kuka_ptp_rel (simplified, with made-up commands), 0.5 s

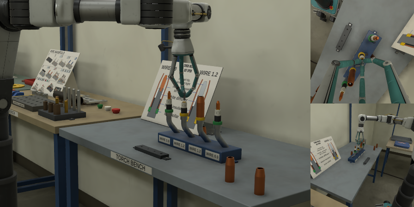R joints 91 61 -91 85 -92 86 -146, 568 -354 205, 7 0 -100, 98 -18 7, 5, tips 0 -8 199, 8 5 199, -9 5 199. Torso joints 432. Base. Camera -818 -1569 482, 70 69 -17, 70 -71 1

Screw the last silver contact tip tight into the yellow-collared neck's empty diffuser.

PTP_REL {A1 -0.65, A2 0.03, A3 -0.11, A4 0.19, A5 -0.47, A6 -0.79, A7 2.24}
GRIP(9.7)
